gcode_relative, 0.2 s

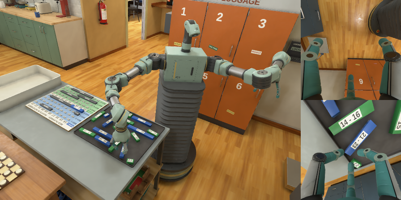R 573 -396 67, 0 0 -100, 3 100 0, 39, tips 0 -28 147, 23 14 146, -23 14 146. L 183 581 256, 0 0 -100, 0 -100 0, 142, tips 0 82 147, 71 -41 147, -71 -41 147. Base. Camera 1302 -294 904, -83 5 -56, 2 100 6

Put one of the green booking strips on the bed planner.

T1 G91 G1 X25.9 Y24.5 Z-10.2 A0.1 B0.5 C-3.6 S39.1
T2 G91 G1 X0.0 Y0.4 Z-0.2
